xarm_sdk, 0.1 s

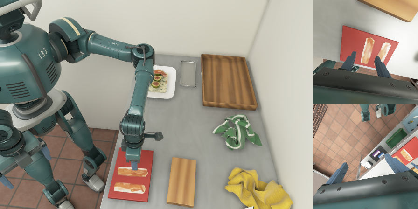R 369 -194 243, 0 0 -100, 0 100 0, 110. L 516 96 92, 0 0 -100, 60 -80 0, 55. Base. Camera 867 -230 902, -43 54 -73, 76 64 3
right.set_servo_cartesian([368.9, -194.0, 243.0, -180.0, 0.0, 180.0])
right.set_gripper_position(850)
left.set_servo_cartesian([515.7, 95.6, 92.4, -180.0, 0.3, 37.2])
left.set_gripper_position(425)
base.move(0.0, 0.0, 0.0)

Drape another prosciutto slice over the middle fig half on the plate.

right.set_servo_cartesian([368.7, -193.7, 243.1, -180.0, 0.0, 180.0])
left.set_servo_cartesian([521.2, 89.4, 92.2, -180.3, 0.1, 37.2])
base.move(0.0, 0.1, 0.0)
